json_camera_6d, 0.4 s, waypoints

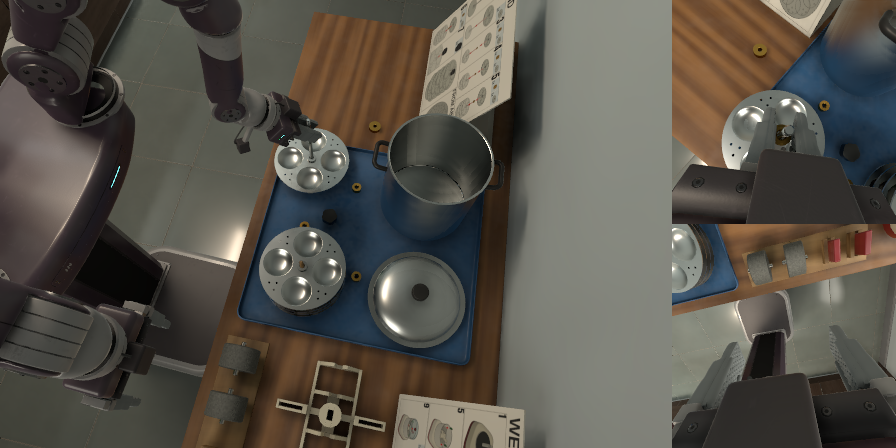R -263 185 606, 0 39 92, -24 90 -38, 94. L -52 -203 970, 64 9 76, 31 88 -37, 20. Base. Camera 971, 0 -39 -92
{"right": {"position": [-0.263, 0.185, 0.606], "rotation": [0.970, 0.222, -0.095, -0.241, 0.895, -0.375], "gripper": 0.094}, "left": {"position": [-0.052, -0.203, 0.970], "rotation": [0.699, -0.474, -0.536, 0.311, 0.876, -0.369], "gripper": 0.020}, "base": [0.000, 0.000, 0.000]}

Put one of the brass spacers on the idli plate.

{"right": {"position": [-0.263, 0.185, 0.606], "rotation": [0.970, 0.222, -0.095, -0.241, 0.895, -0.375], "gripper": 0.094}, "left": {"position": [-0.053, -0.174, 1.036], "rotation": [0.699, -0.474, -0.536, 0.309, 0.876, -0.371], "gripper": 0.000}, "base": [0.000, 0.000, 0.000]}
